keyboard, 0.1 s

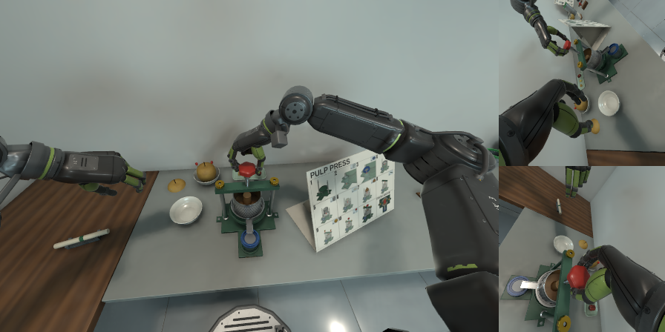R -7 339 356, -1 100 -1, -96 0 27, 45, tips 16 16 124, 24 75 125, 6 76 125, -10 43 56, -22 42 51. L -313 330 268, -12 94 32, -94 0 -33, 42, tips 16 -18 124, 24 -75 125, 7 -75 125, -10 -40 66, -22 -39 60. Base. Camera 622, 0 68 73, 100 0 0

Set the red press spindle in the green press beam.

R> f6 x15
